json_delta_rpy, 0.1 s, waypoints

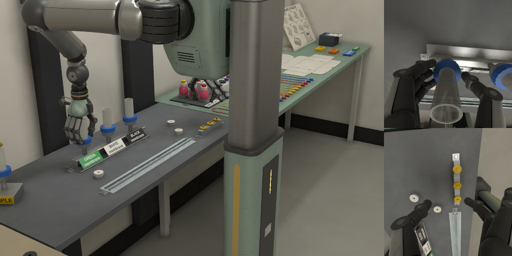R 314 -384 139, -2 0 -100, -100 0 2, 66, tips 0 -43 145, 23 103 129, 0 41 146, -23 102 129. L 500 136 108, 0 1 -100, 0 -100 -1, 57, tips 0 36 144, 23 -31 146, 0 -39 147, -23 -30 146. Base. Camera -738 1305 806, 51 -77 -38, -84 -55 -1

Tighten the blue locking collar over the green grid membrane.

{"right": {"position": {"x": -0.2, "y": 0.2, "z": -0.2}, "rotation": {"roll": 0.4, "pitch": 0.3, "yaw": 0.1}, "grip": 0.53, "thumb": {"thumb_x": 0.0, "thumb_y": 0.6, "thumb_z": 0.0}, "index": {"index_x": 0.0, "index_y": 1.1, "index_z": -0.3}, "middle": {"middle_x": 0.0, "middle_y": 0.4, "middle_z": 0.0}, "ring": {"ring_x": 0.0, "ring_y": 0.1, "ring_z": -0.1}}, "left": {"position": {"x": 0.2, "y": -0.6, "z": 0.0}, "grip": 0.63, "thumb": {"thumb_x": 0.0, "thumb_y": 13.2, "thumb_z": 0.1}, "index": {"index_x": 0.0, "index_y": -15.9, "index_z": 0.0}, "middle": {"middle_x": 0.0, "middle_y": -11.7, "middle_z": -1.0}, "ring": {"ring_x": 0.0, "ring_y": -17.2, "ring_z": 0.0}}, "base": {"forward": -0.7, "left": 0.2, "turn_left": 0.0}}
